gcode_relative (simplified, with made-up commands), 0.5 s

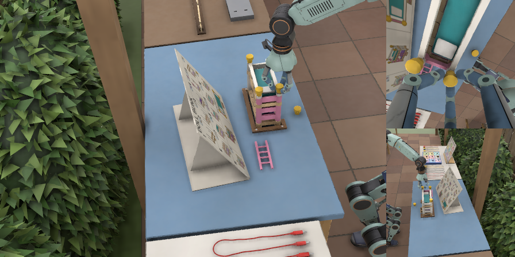R 436 -186 184, 1 0 -100, -99 12 -1, 25, tips 0 -21 147, 17 10 147, -18 10 147. Base. Camera 720 926 1164, 1 -70 -71, -99 8 -10

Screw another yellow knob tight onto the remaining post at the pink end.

G91 G1 X-0.3 Y0.3 Z1.9 A-0.3 B0.5 C56.9 S32.9
M100 (thumb) 0.0 -2.7 0.1
M100 (index) 2.5 2.2 0.2
M100 (middle) -1.7 1.0 0.2
